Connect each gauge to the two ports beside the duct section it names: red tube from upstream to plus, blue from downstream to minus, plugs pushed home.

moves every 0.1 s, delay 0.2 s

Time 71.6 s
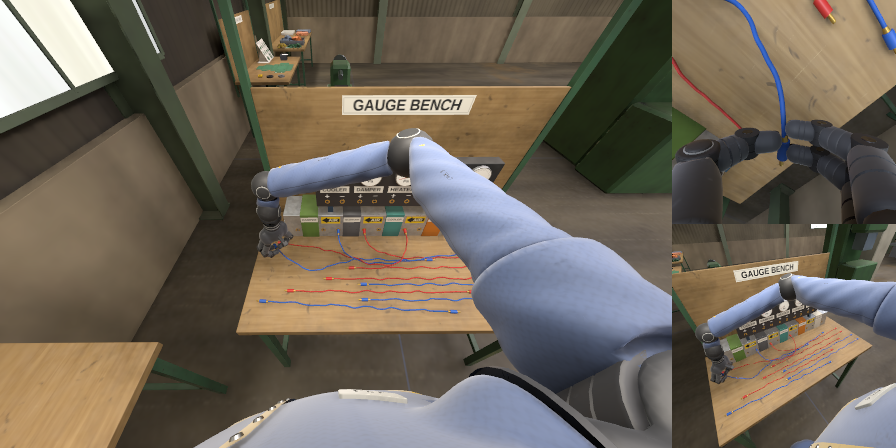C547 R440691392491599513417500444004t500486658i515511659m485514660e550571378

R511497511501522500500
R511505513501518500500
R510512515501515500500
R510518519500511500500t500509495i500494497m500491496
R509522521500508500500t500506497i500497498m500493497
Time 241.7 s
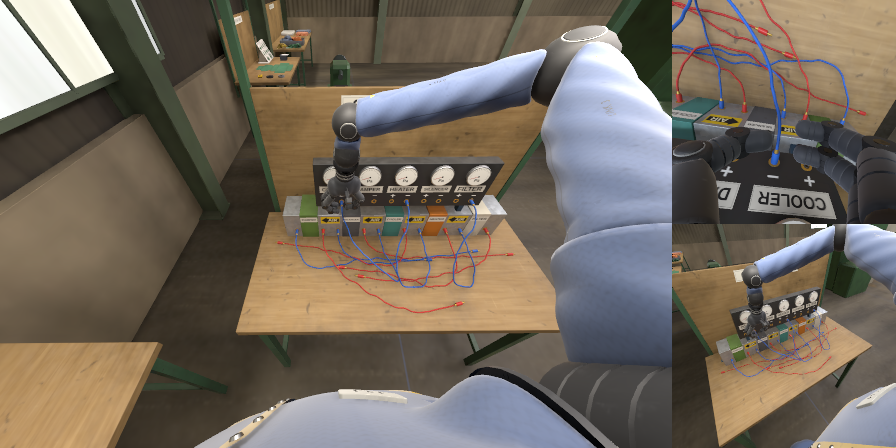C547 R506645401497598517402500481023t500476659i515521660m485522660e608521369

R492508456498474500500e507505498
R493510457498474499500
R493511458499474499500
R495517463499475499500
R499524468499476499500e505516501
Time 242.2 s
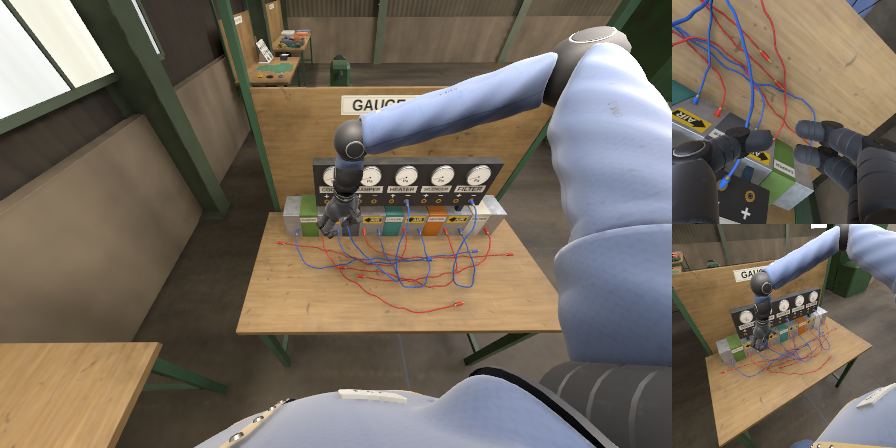C547 R503649377491599512422500438023t500476659i515521660m485522660e610524369

R504534475499478500500e507523500
R509541482499479500500e512529499
R512545486499481499500e513532499
R513546488500483499500e512534498
R513542492500485500500e511530497
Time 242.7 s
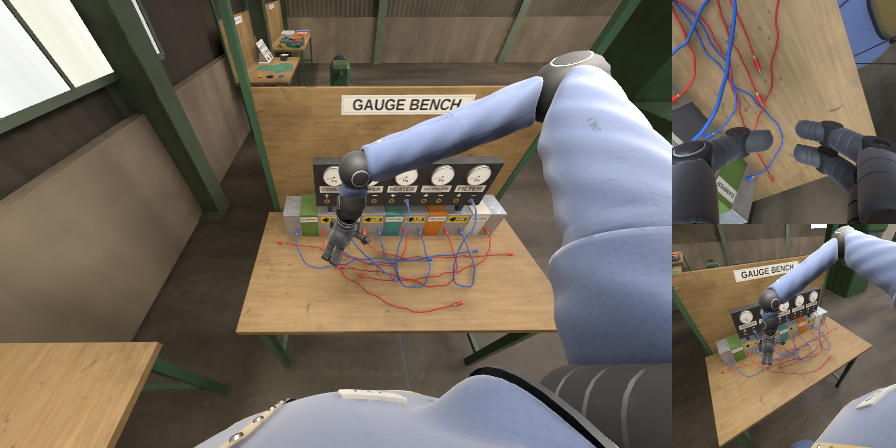C547 R505667364488599506455500411023t500476659i515521660m485522660e612536370

R515538496500488500500
R517531501500492500500
R518526504501496500500
R518522507501498500500
R519522508e517511492
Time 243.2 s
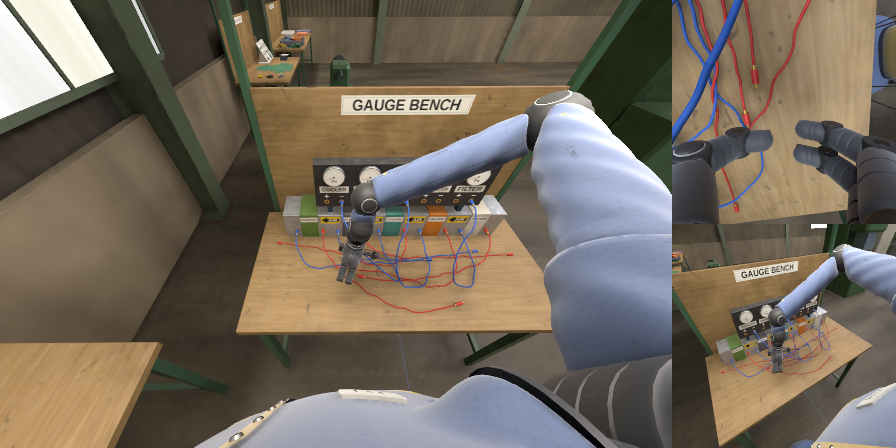C547 R514688362488599502476499403023t500476659i515521660m485522660e618549367

R519521509500499500500
R519520509
R519520508
R518520507500499500500
R515516507
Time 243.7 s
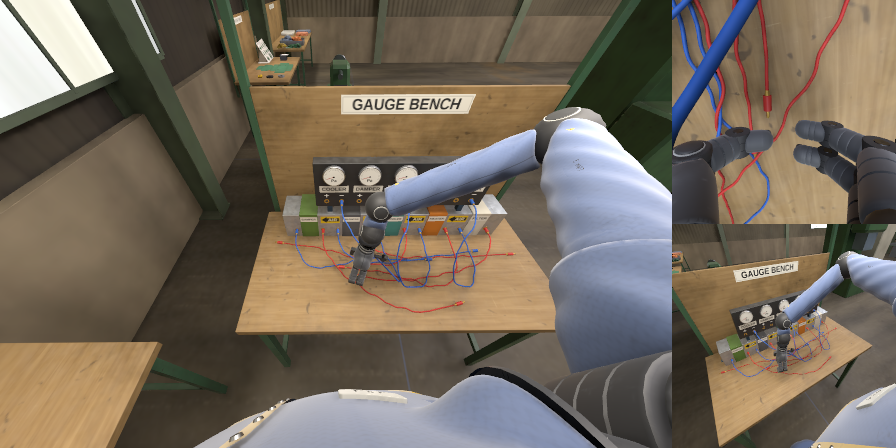C547 R523699366488599502478499403023t500476659i515521660m485522660e624553364

R512513505501499500500e512514491
R507508503e512515491
R504504501e509514492
Re506509495
R499499500
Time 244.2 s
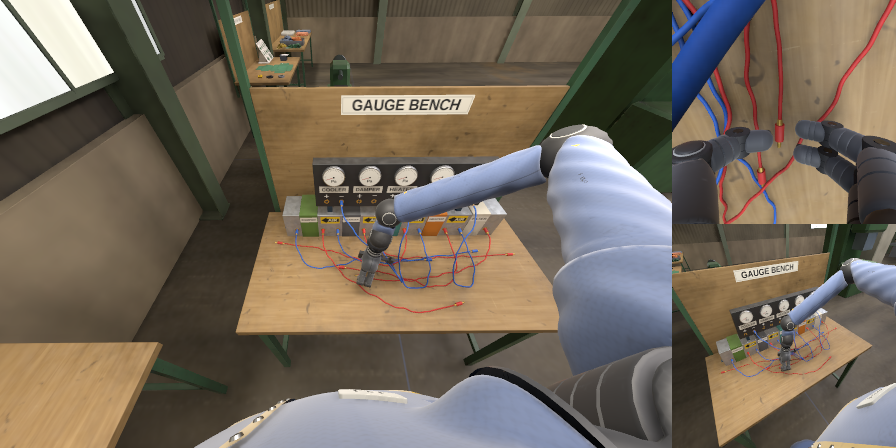C547 R531708370487599502480499402023t500476659i515521660m485522660e630561360

hold
hold
hold
R500501499
R500504500500500499500
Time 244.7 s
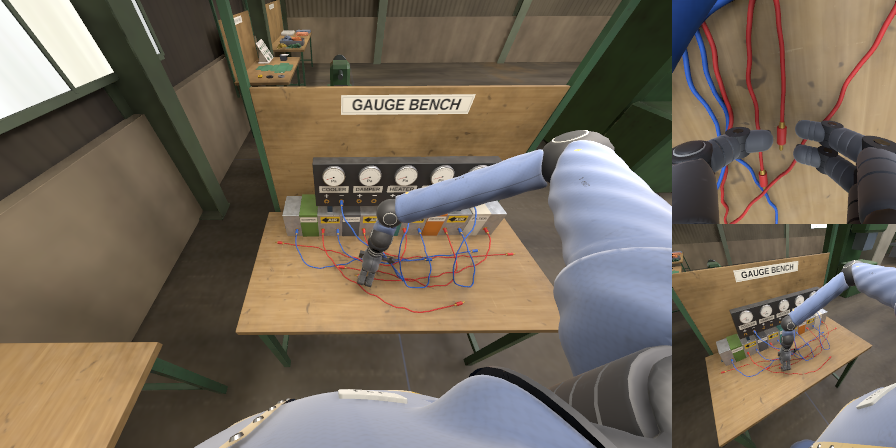C547 R531709370487599502479500402023t500476659i515521660m485522660e632562359

R500507500
R500510500
R500511499
R500509499t500504500i500497500m500496500
R500506499t500502499i500498499m500498499
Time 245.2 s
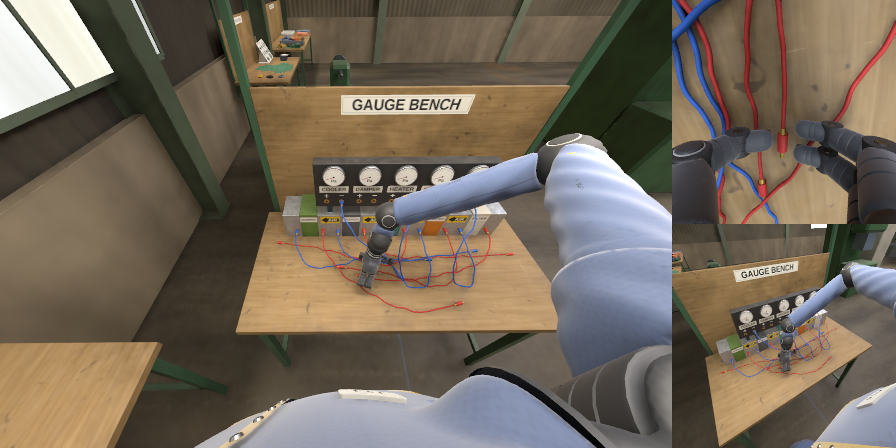C547 R532713371488599502479500402023t500476659i515521660m485522660e630564359

R499504499t500503500i500497500m500497500
Rt500502498i500497499m500498499
Rt500506497i500495498m500495498
Rt500507496i500494497m500494497
Rt500508496i500493497m500493497
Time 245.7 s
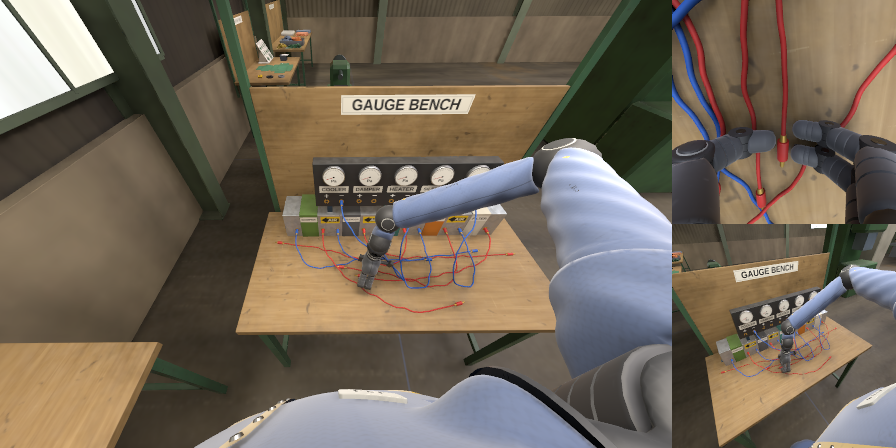C547 R532716371488599502479500402016t500480658i515518659m485518660e630567359

Rt500499503i500499502m500499502
Rt500496503i500499503m500502502
Ri500498503
Ri500496501
Ri500495500
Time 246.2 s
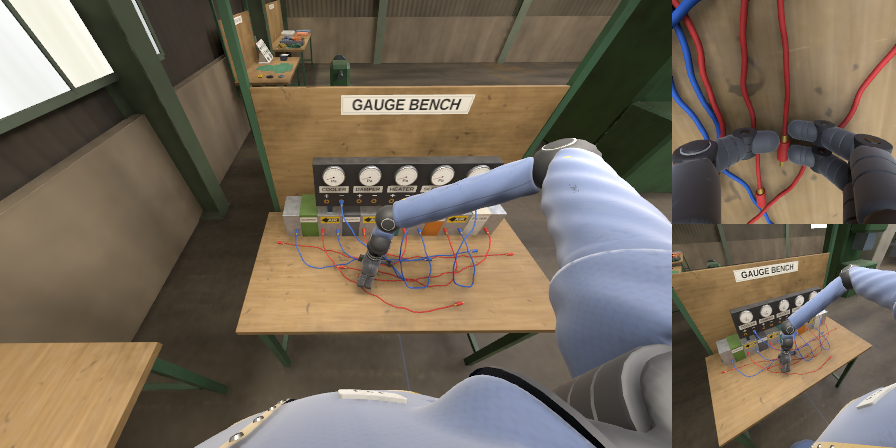C547 R532716371488599502479500402009t500483658i515513660m485516659e630567359

Rt500499500i500495500
Ri500495500
Ri500495500
Ri500495500
Rt500505498i500498499m500497499
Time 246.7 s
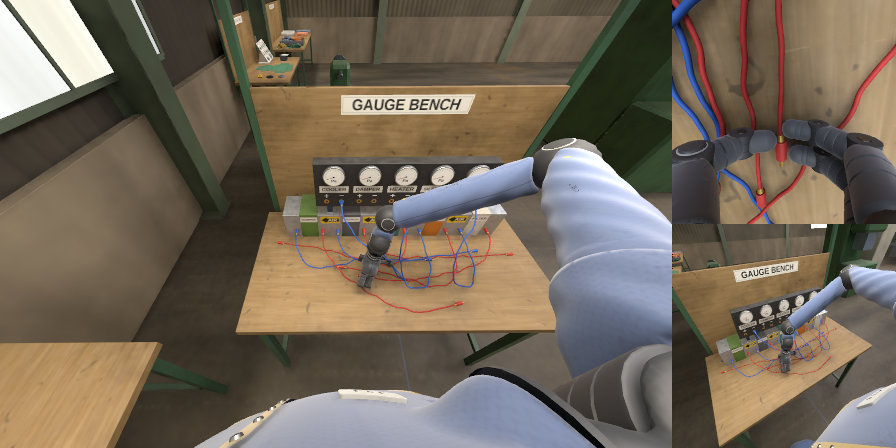C547 R532716371488599502479500402009t500480658i515506660m485517660e630567359

Rt500510496i500496497m500494497
Rt500508497i500497497m500495498
Ri500497498
Rt500506498i500496498m500495499
Rm500495498
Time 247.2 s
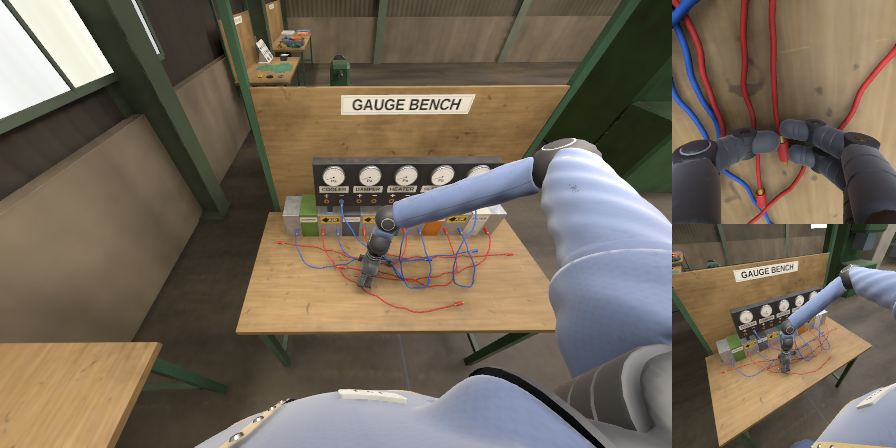C547 R532716371488599502479500402004t500484658i515505659m485516659e630567359

R500496499t500507497i500495497m500494498
R499492499t500507496i500494497m500493497
R499487499t500508496
R499484499i500493497m500492497
R499484499t500509496i500492496
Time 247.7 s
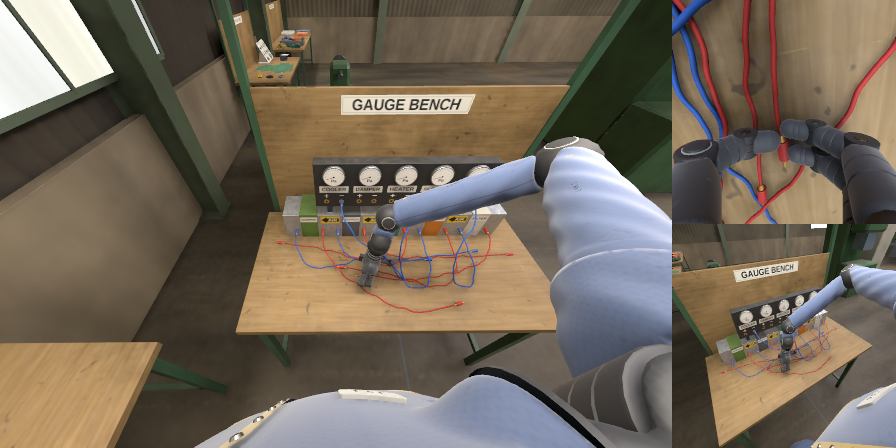C547 R532714371488599502479500402003t500484658i515505660m485515660e630566359

R499486499t500510495m500492496
R499491499i500491495m500491496
Rt500511494
Ri500490494m500490495
Rt500512493
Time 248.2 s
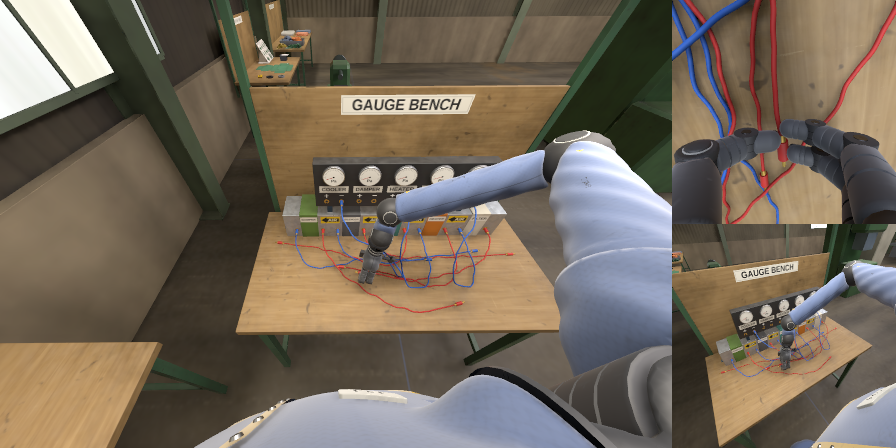C547 R532708371488599502479500402002t500485659i515505660m485514660e632562359

hold
hold
hold
hold
hold
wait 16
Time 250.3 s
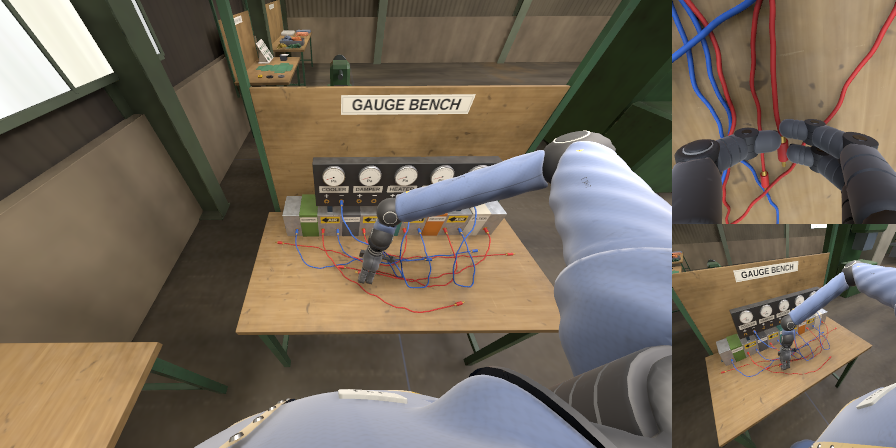C547 R532708371488599502479500402001t500485659i515504660m485514660e632562359

hold
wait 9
R499497497e501497500
R500496494e502497499
R502493487e507497496
R504491480500501500500e510496494
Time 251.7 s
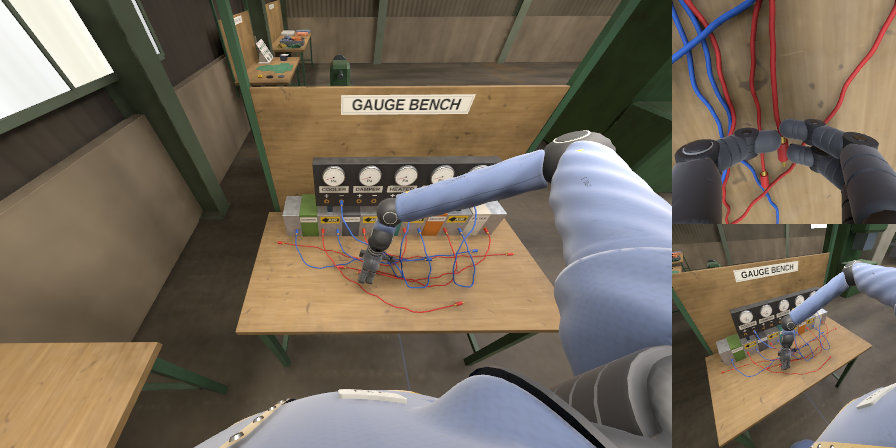C547 R532708370488599502479500402001t500485659i515504660m485514660e632562359

R507487472500502500500e515497490
R510484467500502500500e519496487
R516481464500504500500e523493483
R522479464500506500500
R529478465500508500500
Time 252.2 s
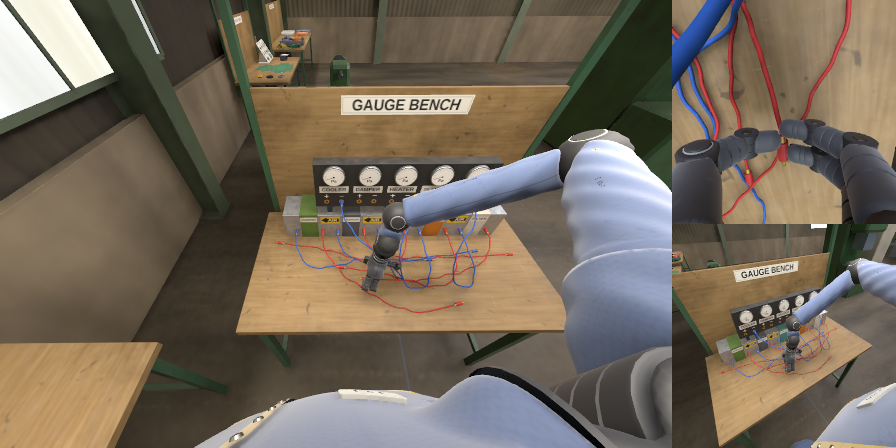C547 R536702357488599503476500403001t500485659i515504660m485514660e641559353

R536477467500510500500
R542476470499512500500e548487454
R546476473499514500500e551486446
R547477479500514500500e552489438
R547479484500513500500e548492433
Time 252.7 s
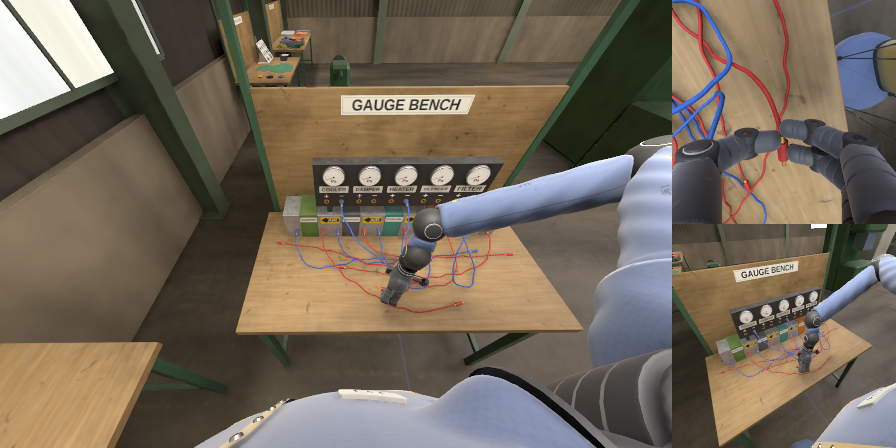C547 R553691342488599505461500408001t500485659i515504660m485514660e659554338

R548480491500513500500e545492430
R549480496500513500500e539494427
R550480500500513499500e534498427
R553479504500514499500e530503424
R554479507500514499500e523502429
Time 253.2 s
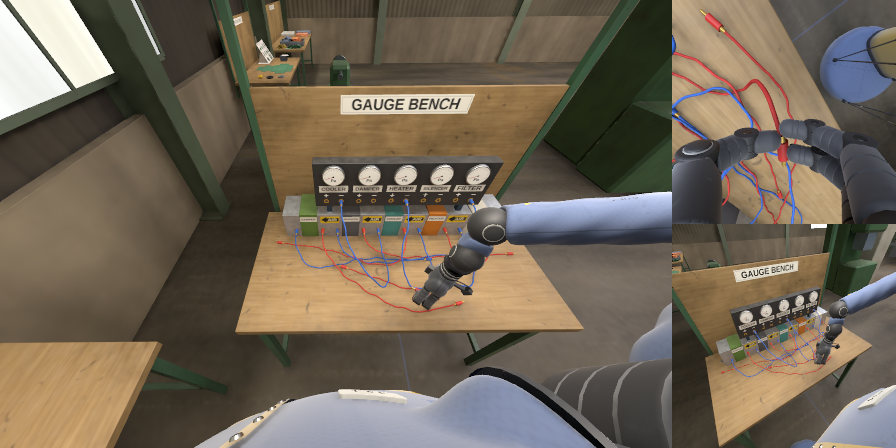C547 R581677336488599509438500422001t500485659i515504660m485514660e687548294

R550482511500514500500
R544481520500514500500
R536482530501514499500
R527483540501514499500
R519484549501515499500
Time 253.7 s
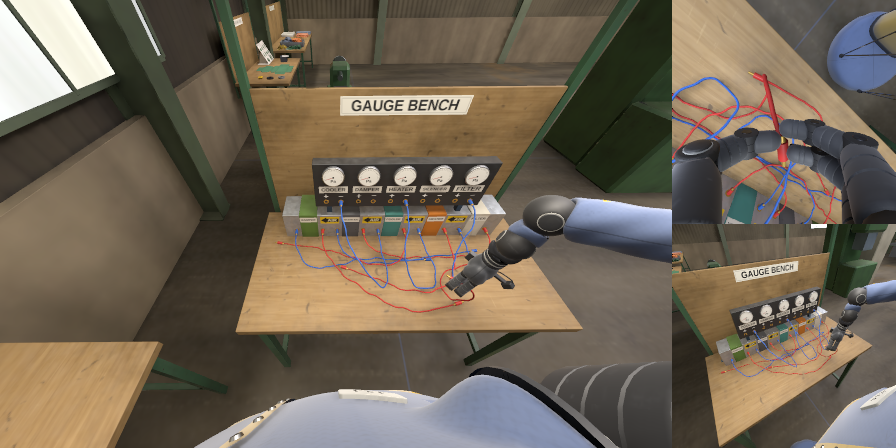C547 R606670342490599511421499439001t500485659i515504660m485514660e694552269

R514485554500515499500
R512484556501514499500
R511484556501514499500
R511485554501514500500
R511487553502513500500
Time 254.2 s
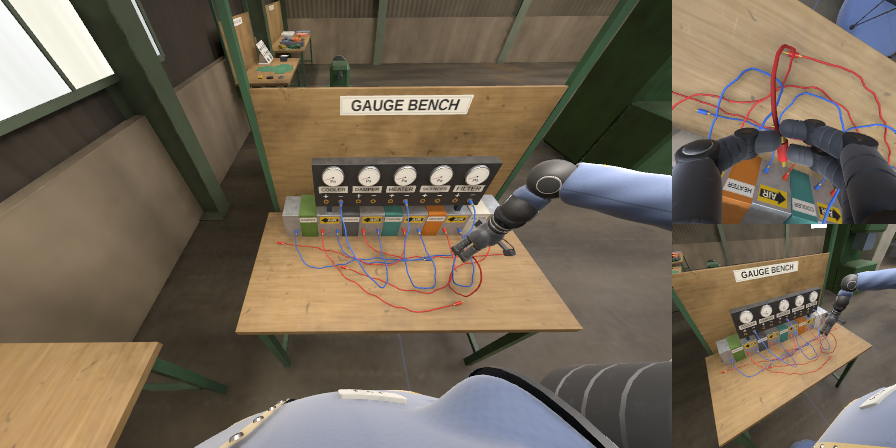C547 R617662368494599514407500463001t500485659i515504660m485514660e692549279

R511490550502512499500
R511493546501511499500
R511497541501509499500e486483529
R510500535501507499500e488481525
R511501534502507499500
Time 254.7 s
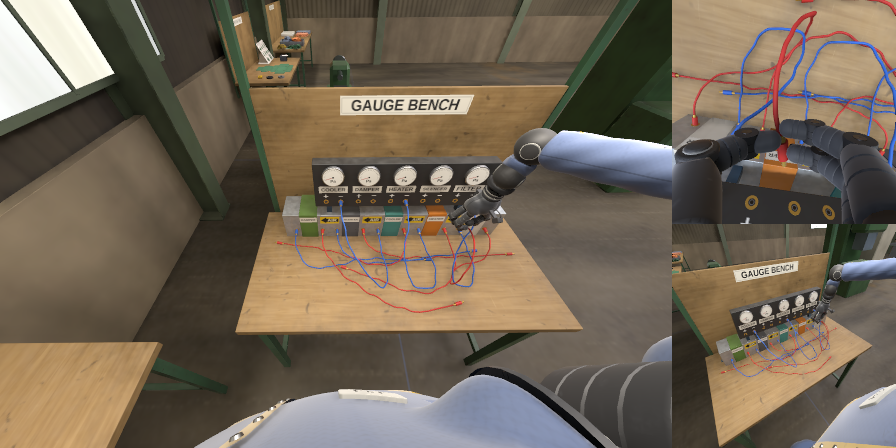C547 R624657397498599516401500486001t500485659i515504660m485514660e685546297

R509503527501506500500
R507502519501504500500
R505501513501503499500
R503499507501502499500
R500499502
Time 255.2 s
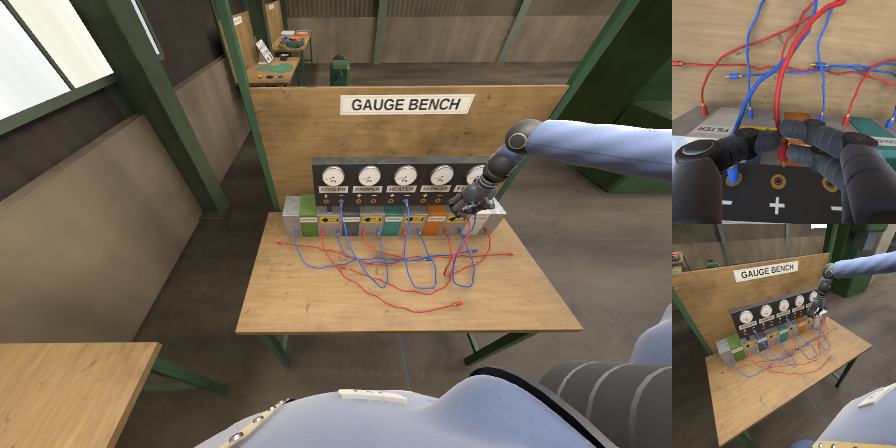C547 R630658413499599516400500497001t500485659i515504660m485514660e680540308

R499498500
hold
hold
hold
R498499502
R498500506500499500500
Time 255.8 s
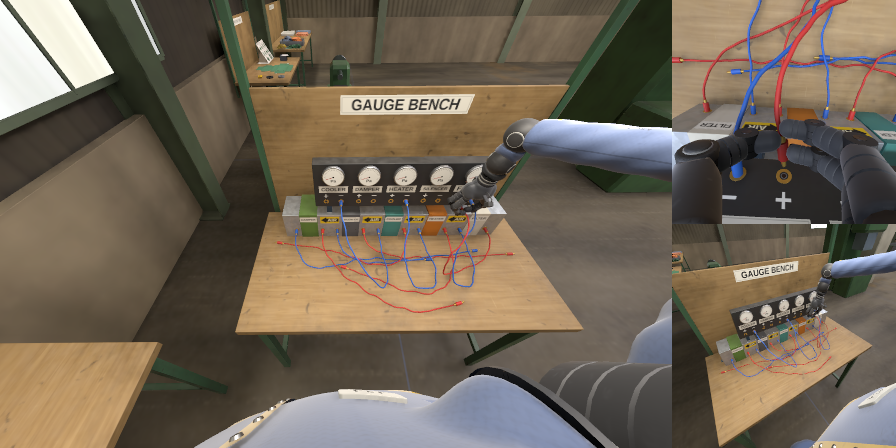C547 R631659416500599517400501499001t500485659i515504660m485514660e679540310

R499500508
R499499508500499501500
R499499506
R499498505
R498497504
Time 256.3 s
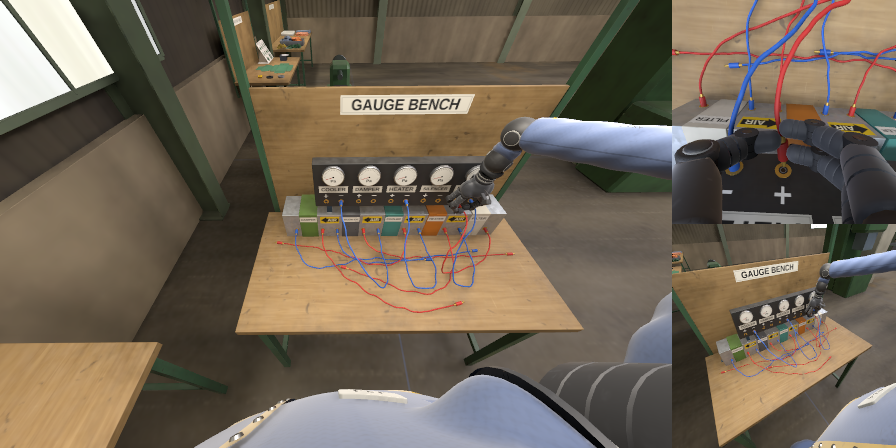C547 R630659420499599517400500497001t500485659i515504660m485514660e677540312

R497497504
R497497503
R496497502
R496497502m500490495
R496496502
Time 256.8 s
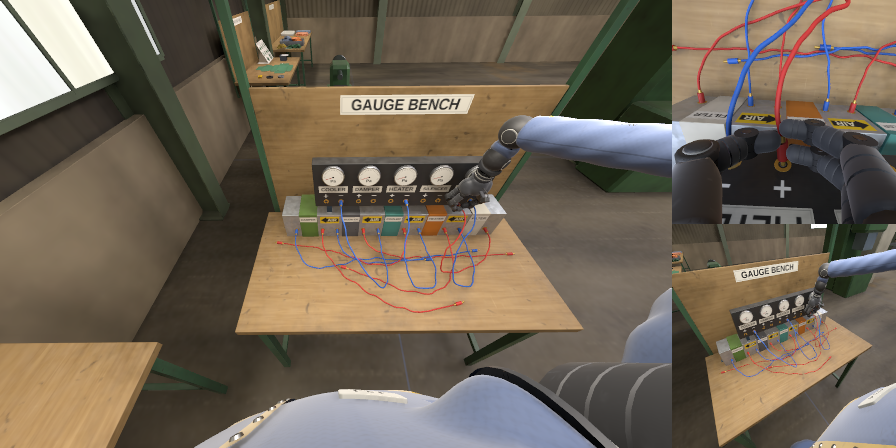C547 R630659422499599517400500497001t500485659i515504660m485514660e676540315

R497496502
hold
hold
hold
hold
